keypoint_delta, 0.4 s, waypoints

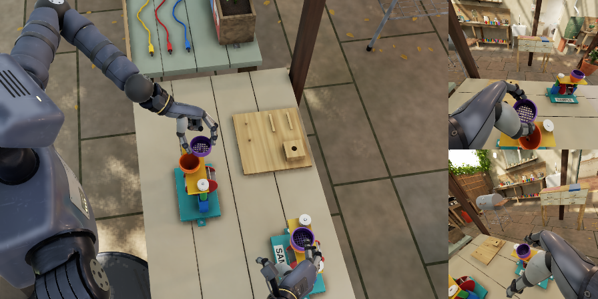R 163 1100 393, -25 64 72, 94 0 33, 96, tips 15 -12 123, 21 106 124, 4 106 125, -13 107 122, -28 104 102. L -36 1150 711, 28 76 -58, -90 0 -44, 51, tips 15 -13 124, 23 -78 125, 6 -79 125, -10 -42 56, -22 -42 51. Base. Camera 1403, 2 86 52, 100 -2 0

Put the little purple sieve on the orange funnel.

R500500500 L471522483508500506482500490t501483497i499509499m500509498r500500500l501501501 B500500500
